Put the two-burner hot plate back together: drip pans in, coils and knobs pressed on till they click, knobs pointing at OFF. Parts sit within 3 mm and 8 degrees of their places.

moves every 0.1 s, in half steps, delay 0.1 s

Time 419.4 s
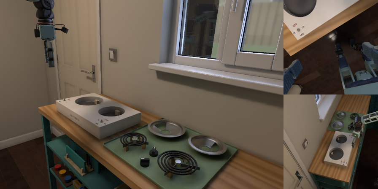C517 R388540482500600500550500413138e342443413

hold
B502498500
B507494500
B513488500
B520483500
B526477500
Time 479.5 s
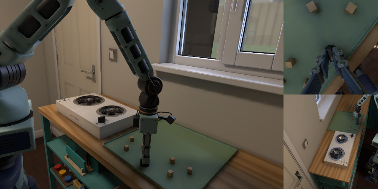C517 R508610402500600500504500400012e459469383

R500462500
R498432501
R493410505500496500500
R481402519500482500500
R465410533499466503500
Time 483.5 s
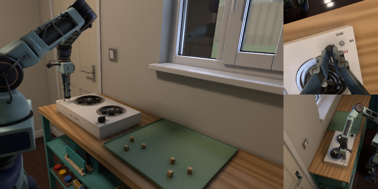C517 R392587518500600500428500570012e440485450

R492500507
R483502512
R476504517
R474504518
R477506514
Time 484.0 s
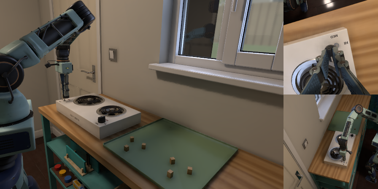C517 R388587521500600500428500570012e437486453

R484508510
R492508507
R497510503
R498512501
R500516500
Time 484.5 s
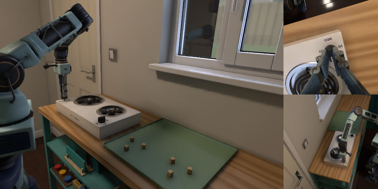C517 R385590523500600500428500570012e434488457

R500516500
R500516500
R500514500
R500514500
R500520500
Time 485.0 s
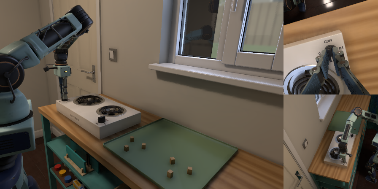C517 R385593523500600500428500570012e434490457

R500524500
R501524502
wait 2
R501516502
R500508500
R500500500
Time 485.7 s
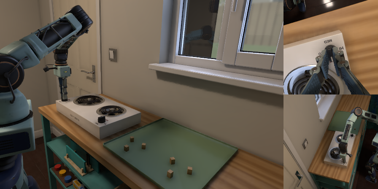C517 R385593523500600500428500570012e434490458

R500492500
Re504500499
hold
hold
R500492500500500500513
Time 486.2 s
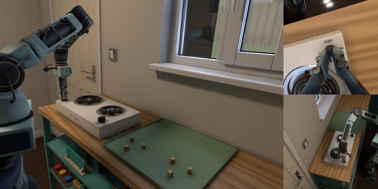C517 R385593523500600500428500570012e434490457

hold
R500496500
hold
hold
hold
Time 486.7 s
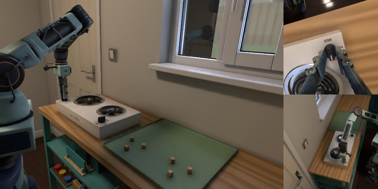C517 R385592523500600500428500570025e434489457

hold
hold
R500486500
R499468498500500500540
R496440495500500500540
R490420489500500500540
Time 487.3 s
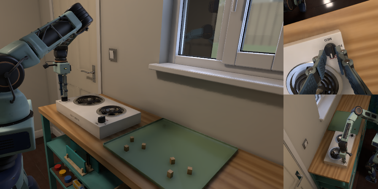C517 R385585522500600500428500570033e434486455

R477418476500500500540e493460475
R466430463500500500540
R469454466497500499540
R477474476497500499537
R488490489
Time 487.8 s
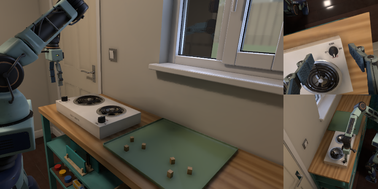C517 R378569515500600500428500570094e432477449

hold
R500500500
hold
hold
hold
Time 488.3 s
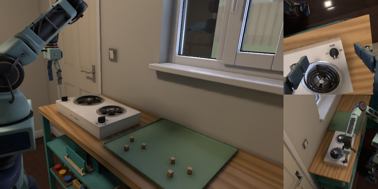C517 R377568515500600500429500570110e431476449

hold
hold
hold
hold
hold
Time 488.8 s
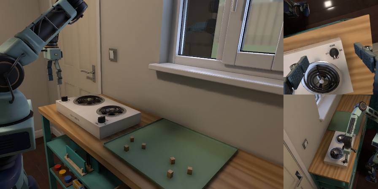C517 R377568515500600500429500570110e431476449

done
